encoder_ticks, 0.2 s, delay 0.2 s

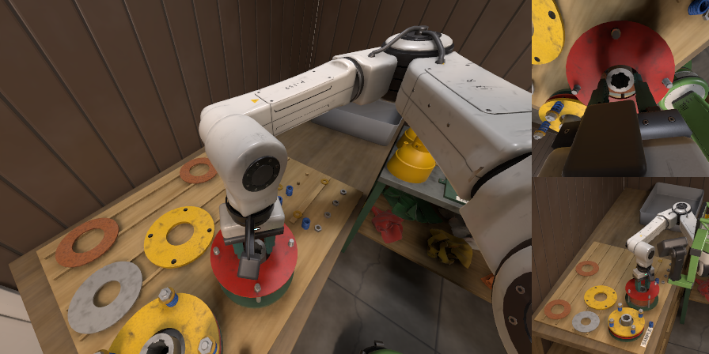R joints 63 94 -96 133 -91 83 -71, 622 3 934, 0 0 -100, -63 -78 0, 45. Torso joints 374. Base. Camera 493 130 1299, 44 -56 -70, -79 -62 0
2763,3122,959,3556,1016,2989,1237,45,374,0,0,2048

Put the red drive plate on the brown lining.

2765,3123,961,3558,1018,2990,1236,35,375,0,0,2048
